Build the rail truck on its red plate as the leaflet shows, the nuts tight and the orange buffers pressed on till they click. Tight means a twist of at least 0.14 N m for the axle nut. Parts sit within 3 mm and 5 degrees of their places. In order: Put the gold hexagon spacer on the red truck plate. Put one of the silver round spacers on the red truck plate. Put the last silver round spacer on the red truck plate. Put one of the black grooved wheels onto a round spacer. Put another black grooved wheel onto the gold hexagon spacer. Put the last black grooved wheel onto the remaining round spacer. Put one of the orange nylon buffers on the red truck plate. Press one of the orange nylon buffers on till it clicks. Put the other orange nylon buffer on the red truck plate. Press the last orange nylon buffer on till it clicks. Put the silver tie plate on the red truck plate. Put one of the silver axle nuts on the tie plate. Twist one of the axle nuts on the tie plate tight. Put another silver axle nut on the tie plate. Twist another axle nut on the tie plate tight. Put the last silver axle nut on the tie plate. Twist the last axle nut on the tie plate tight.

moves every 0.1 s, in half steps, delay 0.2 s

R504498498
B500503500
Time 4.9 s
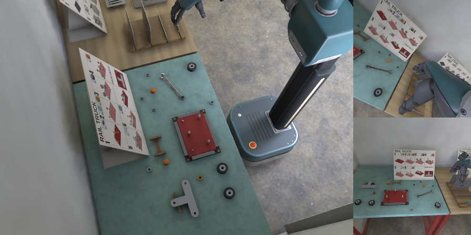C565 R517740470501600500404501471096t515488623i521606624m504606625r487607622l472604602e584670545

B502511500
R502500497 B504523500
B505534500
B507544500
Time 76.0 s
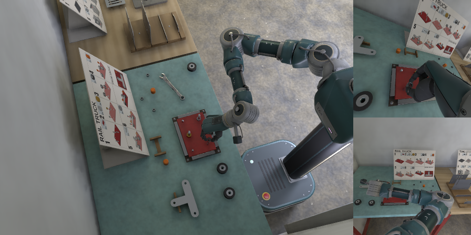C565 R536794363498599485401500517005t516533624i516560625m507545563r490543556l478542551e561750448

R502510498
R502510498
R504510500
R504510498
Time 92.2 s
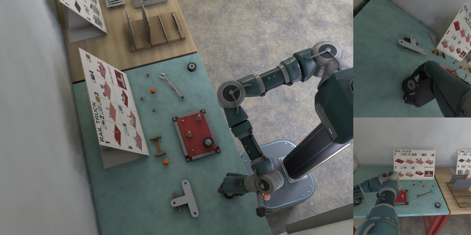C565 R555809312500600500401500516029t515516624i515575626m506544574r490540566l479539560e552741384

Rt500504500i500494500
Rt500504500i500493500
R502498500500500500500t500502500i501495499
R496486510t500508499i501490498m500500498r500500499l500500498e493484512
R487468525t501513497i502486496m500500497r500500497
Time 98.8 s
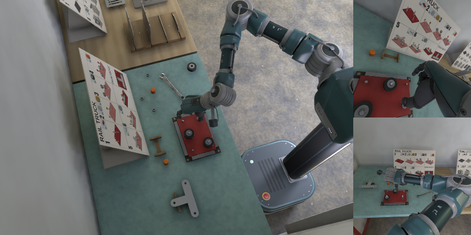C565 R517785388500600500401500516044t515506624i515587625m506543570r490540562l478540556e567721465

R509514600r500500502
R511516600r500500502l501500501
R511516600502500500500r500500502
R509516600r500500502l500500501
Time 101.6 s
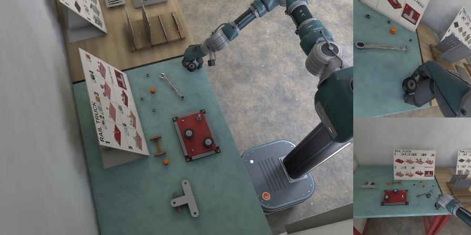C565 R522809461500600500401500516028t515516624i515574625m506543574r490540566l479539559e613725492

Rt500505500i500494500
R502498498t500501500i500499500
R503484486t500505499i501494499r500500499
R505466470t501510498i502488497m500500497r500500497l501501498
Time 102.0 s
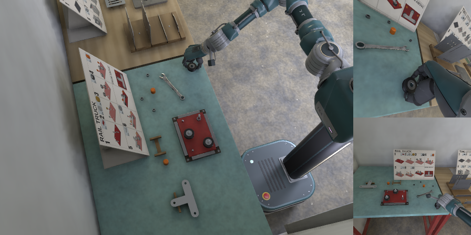C565 R522809461500600500401500516023t515519625i515572626m506543574r490540566l479539559e613725492

R507456440t501515497i502484496
R508458416m500500497r500500497l501500497
R509464399t501515497m500500497r500500497l500500498
R509468393m500500497r500500497l500500498
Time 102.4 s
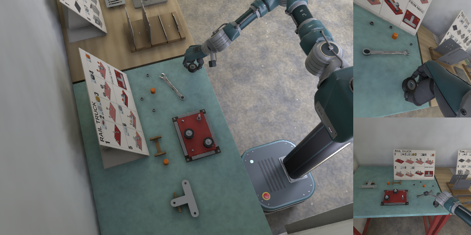C565 R522803454500600500401500516022t515520624i515570625m506543572r490540564l479540558e613724492

R511470391m500500497r500500497l500500498
R511470389
R511470391m500500497r500501497l500501498
R511470391e418490460
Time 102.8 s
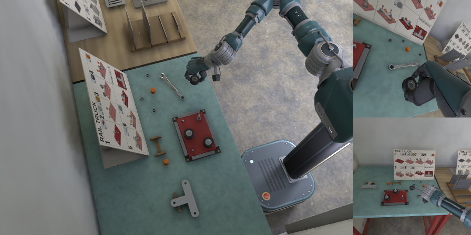C565 R524796430500600500401500516021t515521624i515570625m507544568r490540560l479540555e598724487

R511470391m500500497r500501498l500501498e413486450
R511472391e413486442
R511484401m500501498r499501498l500501498
R510494417
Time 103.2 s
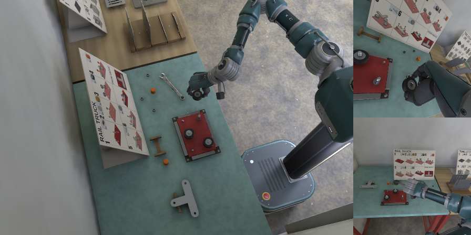C565 R526790407500600500401500516021t515521624i515570625m507544565r490541558l479541553e579722476

R507512448
R505520474m500501499r500502499e477504479
R504514490e492500492
hold
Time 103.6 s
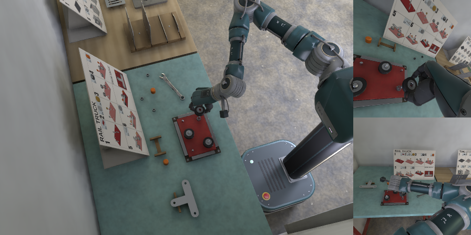C565 R527790392500600501401500516022t515521624i515570625m507545563r490542556l478542551e569723467

hold
hold
R502500500
R502502500
R502506502
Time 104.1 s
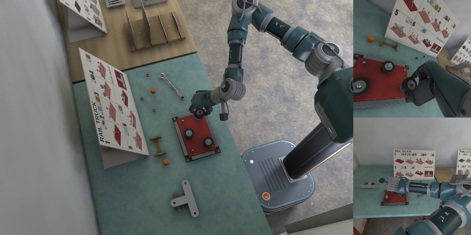C565 R527791391500600500401500516022t515521624i515570625m507545562r490543556l478542551e569723466

R502508500
R504508500
R504508498
R502510498
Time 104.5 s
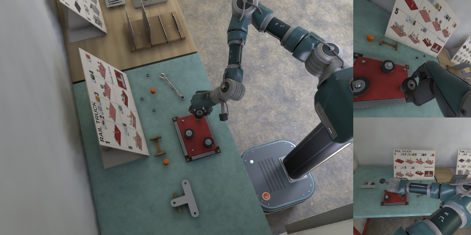C565 R527793391500600500401500516022t515521624i515570625m507545562r490543556l478542551e569723466

R502510498
R502510500
R502510500
R502510498
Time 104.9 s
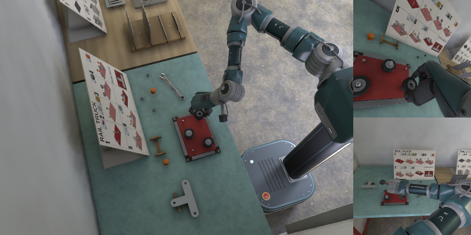C565 R527795391500600500401500516022t515521624i515570625m507545562r490543556l478542551e568724466

R502508498
R502508498
R504510500
R504510500
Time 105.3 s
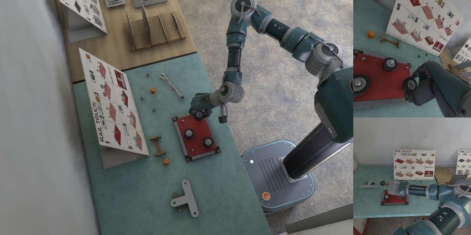C565 R527798391500600500401500516022t515521624i515570625m507545562r490543556l478542551e568725466

R502510498
R502510498
R502508498
R502508498
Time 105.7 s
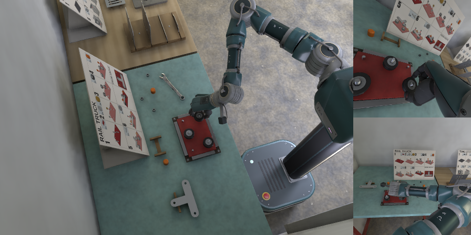C565 R527800391500600500401500516022t515521624i515570625m507545562r490543556l478542551e568727465

R504508498
R504506500
R502504500
R502506500
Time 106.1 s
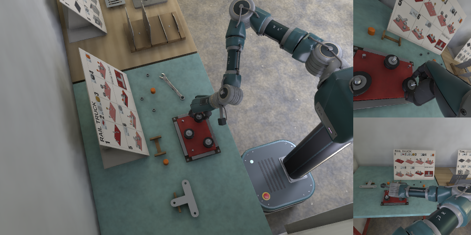C565 R527802391500600500401500516022t515521624i515570625m507545562r490543556l478542551e568727465

R502498498
hold
hold
hold
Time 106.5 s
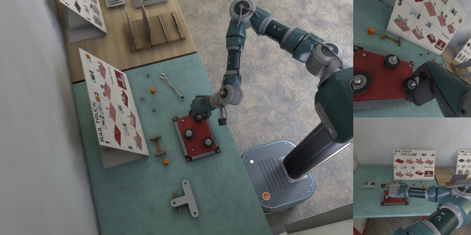C565 R527802391500600500401500516022t515521624i515570625m507545562r490543556l478542551e568727465

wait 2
R504500500t501511498i502489498
R504502500t500504499i500496499
Rt500499500i500501500
R502498498t500499500i500501500
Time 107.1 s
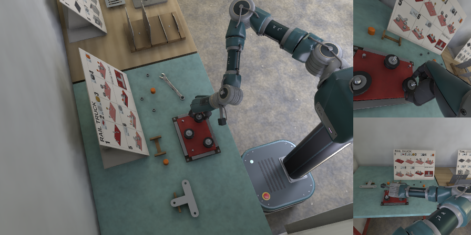C565 R527802391500600500401500516022t515521624i515570625m507545562r490543556l478542551e568727465

R502478498t500498500i500502500
R500454494t500498500i500502500
R491430482500496502500t500498500
R478422467500490500500
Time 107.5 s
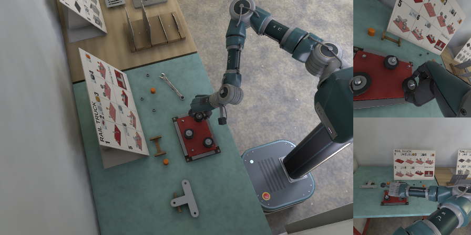C565 R527798391500600500401500516026t515518624i515573625m507545562r490543556l478542551e568726465

R461444444500488500500i500501500m500500501e470474461
R446474423500490500500t500501500m500499505r500499502l500499501e451484436
R440502413500490500500m500499506r500498506l501498505e448496426
R440516411500488500500i500501500m500500506r500498504l500499504e452508422
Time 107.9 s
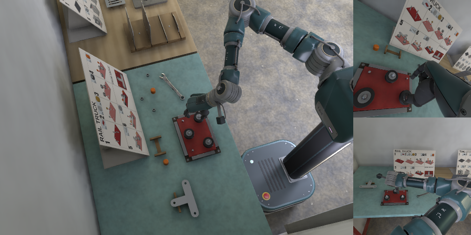C565 R519786380500600500400500509028t515517624i515574625m507545564r490543556l478541551e562721458

R440520415500488502500m500500506r500498506l500499503e458512424
R440522415500488502500m500499505r500499505l501498503e462512420
R440526415498488502500m500499504e468516415
R440526417498490502500r500500502l501499502
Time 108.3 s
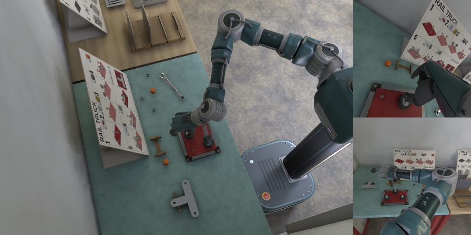C565 R507790364501600500400501501027t515518624i515575625m507544571r490540562l478540555e554722444

R448530426498490502500r500500501l500500501
R461536442500490502500r500500501
R476536465500494502500l500501501
R489532485
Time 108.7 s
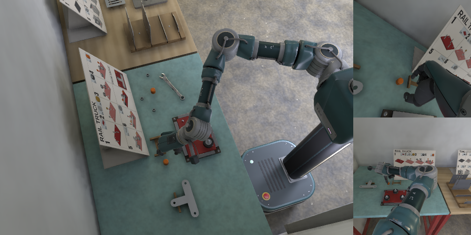C565 R494797346501600500400501492026t515518624i515575625m507543574r490540565l479538558e547727424

R498518496l500501501
hold
hold
hold
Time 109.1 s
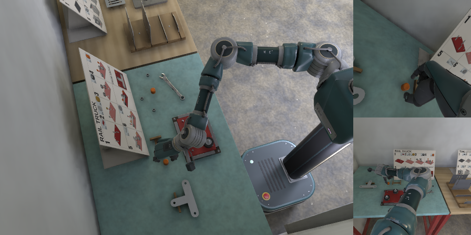C565 R492802344500600500400500492026t515518624i515575625m507543574r490540566l479539559e547730421

R504516500t500505500i500495500
R504532500
R504530498i500495500
R502518498t500504500i500495500
Ri500495500e500498496
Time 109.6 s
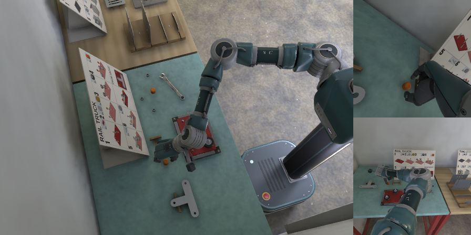C565 R492806344500600500400500491020t515522624i515571625m507543574r490540566l479539559e547733420

R502502500t500503500i500495500
Rt500504500i500495500
Rt500504500i500495500
Rt500504500i501495500
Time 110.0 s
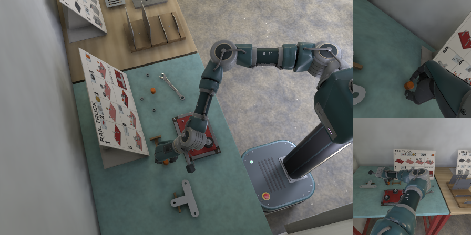C565 R492808344500600500400500492014t515525624i515566626m507543574r490540566l479539559e547733420

Rt500504500i501494500
Rt500502499i501497499
Rt501507498i501492497m500500498r500500498l500500499
R504496500t501512497i502488496m500500497r500500497l501500497
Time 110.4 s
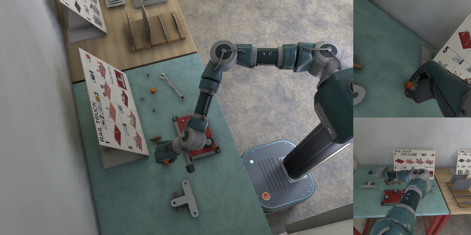C565 R492808344500600500400500492010t515528625i516562626m507543574r490540566l479539559e547733420

R512482503t501513497i501488496m500500497
R524466509t501513496m500500497r500500497l501501497
R547458518m500500497r500500497
R567458525i502488496m500500497l500500498
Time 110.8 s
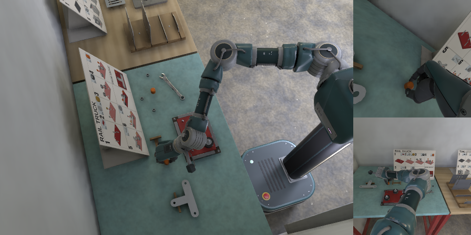C565 R493805344500600500400500492008t515529624i516560625m507544571r490540563l479539557e547731422

R580460530m500500497r500500497l500500498e510478550
R586468532e512478549
R582482530t501513497m500500497r500501497l500501498e512484541
R569496525
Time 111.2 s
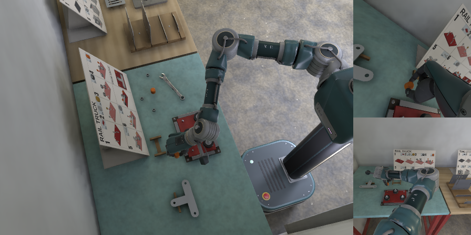C565 R507797350499600500400499492008t515529624i516560625m507544568r490540560l479540554e550726433

R545512516m500500497l500501498
R522520507r499501499
R510516502
Rm500501499r500501499l500501499
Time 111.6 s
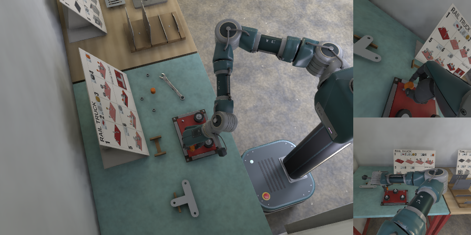C565 R519797355499600500400499492008t515529624i516560625m507544564r490541557l478541552e551727438

hold
hold
R502500498r500501499
R502502498
R502506498
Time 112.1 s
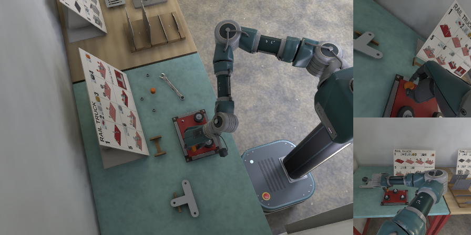C565 R520798355500600500400500492009t515529624i516560625m507545563r490542556l478542551e551727438

R502510500
R502510500
R502510500
R502510498
